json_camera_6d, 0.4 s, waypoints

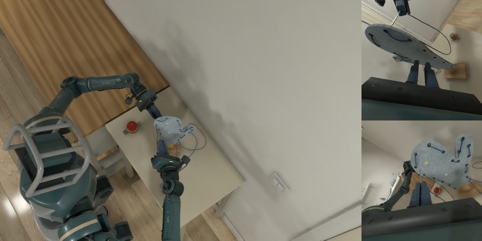R -77 91 1553, -24 -75 62, 75 27 60, 2. L -93 -7 1689, 59 81 -3, -45 36 82, 15. Base. Camera 1754, 3 -42 -91
{"right": {"position": [-0.077, 0.091, 1.553], "rotation": [0.615, -0.612, -0.497, 0.751, 0.265, 0.604], "gripper": 0.002}, "left": {"position": [-0.093, -0.007, 1.689], "rotation": [-0.671, 0.473, -0.571, -0.446, 0.357, 0.821], "gripper": 0.015}, "base": [0.000, 0.000, 0.000]}

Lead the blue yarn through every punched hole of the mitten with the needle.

{"right": {"position": [-0.098, 0.111, 1.634], "rotation": [0.674, -0.623, -0.397, 0.687, 0.332, 0.646], "gripper": 0.000}, "left": {"position": [-0.094, 0.011, 1.681], "rotation": [-0.672, 0.473, -0.570, -0.446, 0.356, 0.821], "gripper": 0.015}, "base": [0.000, 0.000, 0.000]}
